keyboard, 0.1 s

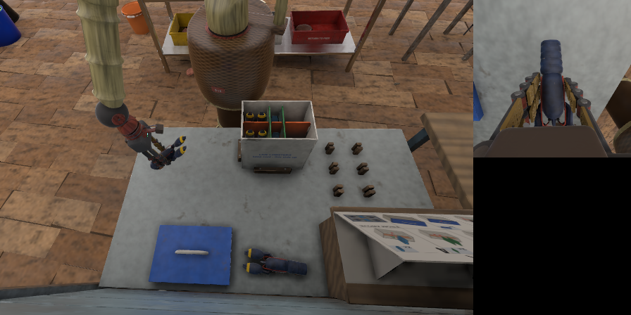R -316 725 408, 18 98 4, -16 -1 99, 43. Base. Camera 821, -3 88 48, 100 4 0

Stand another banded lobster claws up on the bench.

> d20 f3 w6 i1 q2 l6 x10
